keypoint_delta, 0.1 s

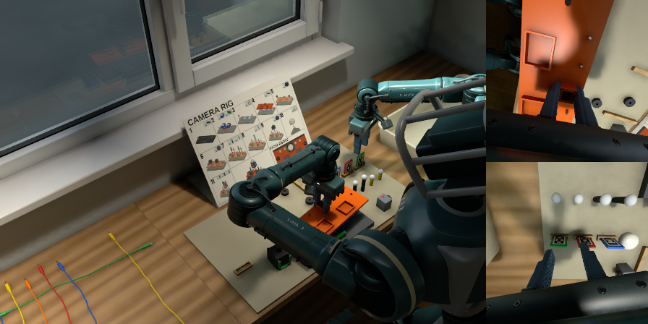R 324 1073 1293, 0 100 0, -61 0 -79, 41. L 168 1074 1034, 0 100 0, -70 0 71, 22. Base. Camera 1188, -3 65 76, 100 5 0

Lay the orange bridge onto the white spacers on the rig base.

R500500499499499501499499501 L512511502509500495490500503 B500500500
